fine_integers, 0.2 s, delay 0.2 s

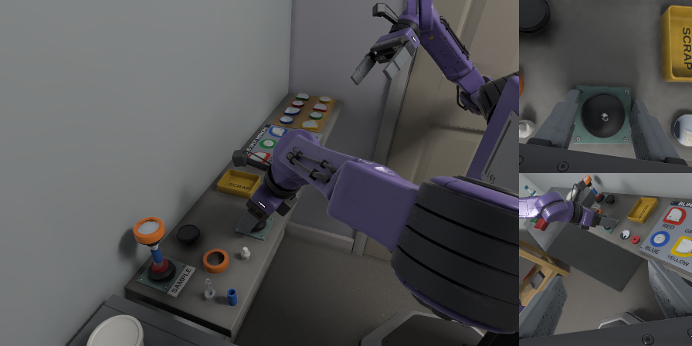R 354 -287 235, 47 73 -49, 61 -67 -43, 94. L 572 26 25, 45 -14 -88, -29 -96 0, 58. Base. Camera 436 521 518, 19 -78 -59, -97 -23 -1
35409,-28676,23519,-21759,-5469,-9484,9400,57210,2618,2512,29472,-4385,7423,5843,0,0,0

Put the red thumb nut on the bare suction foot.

35403,-28661,23534,-21761,-5470,-9484,9400,57129,2355,3572,29013,-5627,7456,5843,-7,0,2
